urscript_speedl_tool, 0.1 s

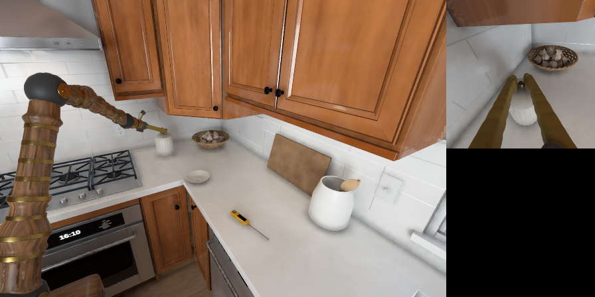R -466 531 1485, 46 47 75, 86 0 -52, 20. Camera 723, 0 42 91, 100 1 0

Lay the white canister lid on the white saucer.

speedl(in_tool([0.000, 0.000, 0.000, 0.00, 0.00, 0.00]), a=5)
rq_move(255)
